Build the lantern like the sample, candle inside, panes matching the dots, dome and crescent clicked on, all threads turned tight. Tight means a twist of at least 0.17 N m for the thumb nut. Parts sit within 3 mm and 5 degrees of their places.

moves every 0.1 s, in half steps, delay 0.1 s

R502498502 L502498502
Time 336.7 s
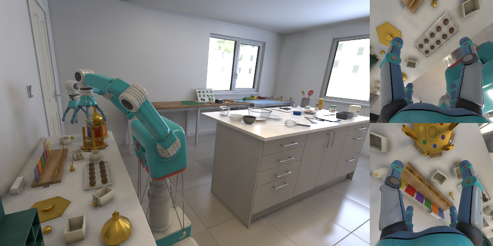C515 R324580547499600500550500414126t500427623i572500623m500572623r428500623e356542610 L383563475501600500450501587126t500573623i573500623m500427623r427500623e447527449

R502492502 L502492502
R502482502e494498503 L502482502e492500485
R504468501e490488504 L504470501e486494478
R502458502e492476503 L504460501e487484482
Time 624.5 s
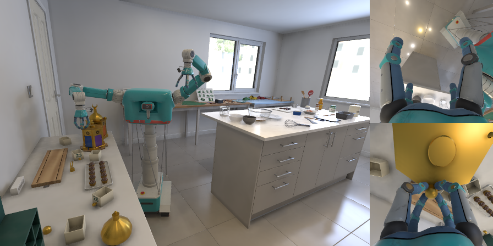C515 R323599563500600500535499406022t500483624i517500624m500518624r482500624e284542624 L504523587500600501400500495126t500573623i573500623m500427623r427500623e541502640

R500498502500560500500t500506496i491500495m500489494r511500495
R500498500500584500500t500512493i483500490m500480489r520500490
R500496500500600500500t500516491i478500486m500475485r524500486
R500496502500604500500t500515492i479500488m500476487e500492502
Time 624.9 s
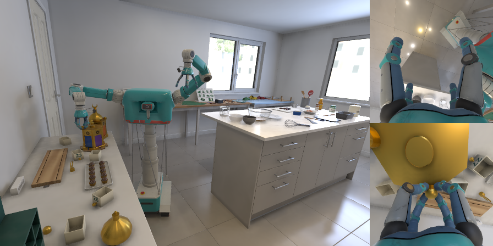C515 R324599563500600500476500403019t500485623i516500622m500517623r483500623e284542624 L504523587500600501400500495126t500573623i573500623m500427623r427500623e541502640

R500496502500604500500i479500488m500477487
R500496502500606500500
R498496502500606500500t500510494i485500492m500483491r517500491
R498496502500606500500t500510495m500483492r516500492
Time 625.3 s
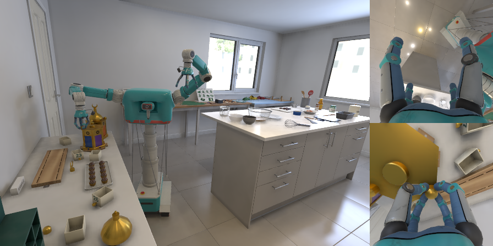C515 R324599563501600500414500449019t500485623i516500622m500517623r484500623e284541624 L504523587500600501400500495126t500573623i573500623m500427623r427500623e541502640

R500496502500606500500i484500492m500482491r517500492
R500496502500606500500t500512493i482500490m500480489r519500490e500494502
R501496504500604500500t500511494i484500491m500482490r518500491
R501496504500604500500t500510495i485500493m500483492r516500492
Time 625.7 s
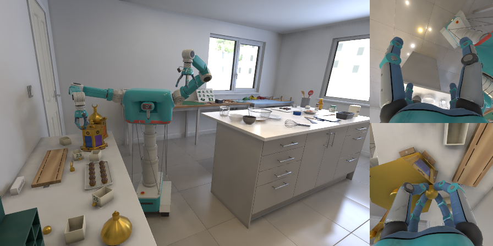C515 R323599563501600500401501516019t500484622i516500623m500517623r484500623e284540624 L504523587500600501400500495126t500573623i573500623m500427623r427500623e541502640

R501496504500606500500t500511495i484500492m500482491r517500492
R501496504500606500500t500512494i482500490m500480489r519500490
R501496504500606500500t500514492i479500488m500478487r521500488e502492500
R501496504500606500500t500515492i478500487m500477487r522500487
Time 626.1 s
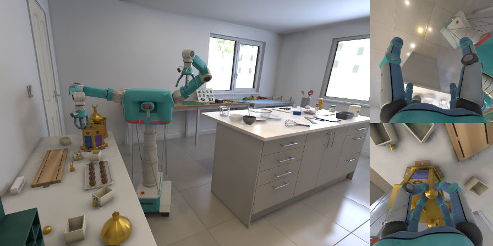C515 R323599563501600499451501587019t500484623i516500623m500516623r484500623e285539625 L504523587500600501400500495126t500573623i573500623m500427623r427500623e541502640

R501496504500604500500
R501496504502604500500
R501496504502606500500
R503496504500606500500e502492500
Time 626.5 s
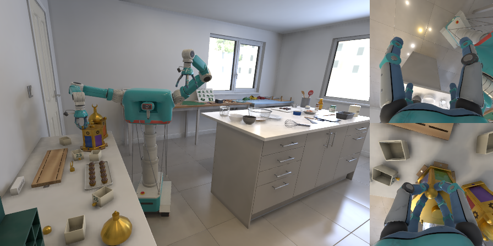C515 R323599563501600500529500596018t500484623i516500623m500516623r484500623e285539625 L504523587500600501400500495126t500573623i573500623m500427623r427500623e541502640

R503496504500606502500
R502496502500604500500
R502496502500604500500
R502496502500606500500
